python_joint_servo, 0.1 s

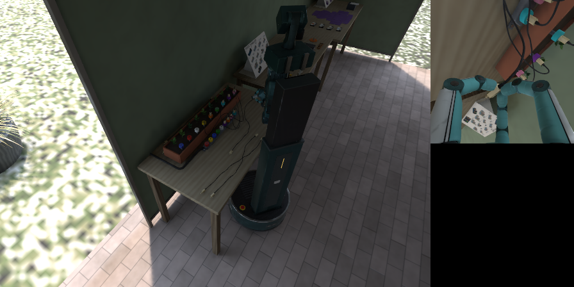R joints 25 -4 127 4 -110 -59, 430 -60 966, 68 35 -64, 47 47 75, 7, tips 0 -20 139, 6 3 134, -8 4 135. Torso joints 762. Base. Camera -1005 710 2154, 65 -20 -73, -31 -95 -1
arm.servo_j([0.444, -0.070, 2.214, 0.072, -1.925, -1.029])
arm.gripper.move(0.007)
arm.move_thumb(0.000, -0.020, 0.139)
arm.move_index(0.006, 0.003, 0.134)
arm.move_middle(-0.008, 0.004, 0.135)
torso.move(0.762)
base.move(0.000, 0.000, 0.000)

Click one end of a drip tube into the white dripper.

arm.servo_j([0.430, -0.146, 2.331, 0.249, -1.914, -1.031])
arm.gripper.move(0.012)
arm.move_thumb(0.000, 0.009, 0.115)
arm.move_index(-0.015, -0.008, 0.110)
arm.move_middle(0.014, -0.008, 0.110)
